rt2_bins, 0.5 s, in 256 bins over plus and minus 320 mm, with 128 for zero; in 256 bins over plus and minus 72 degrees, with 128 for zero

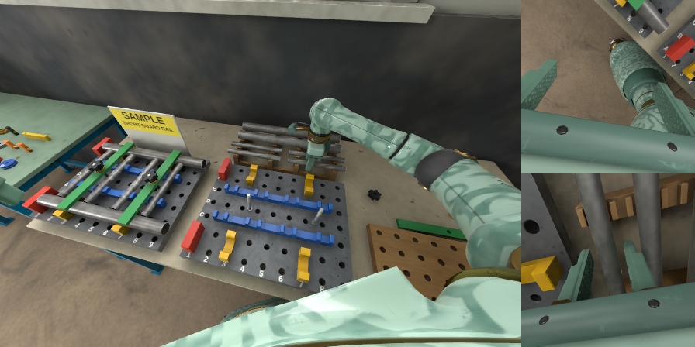R 521 -310 45, 1 0 -100, 88 -47 0, 36. L 348 332 327, 0 -1 -100, 0 -100 1, 110. Base. Head -15 51. Camera 141 -20 524, 61 -16 -77, -26 -97 0

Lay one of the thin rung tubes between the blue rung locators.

0 128 128 128 128 128 128 250 128 128 128 128 128 128 0 128 128 128 128 128
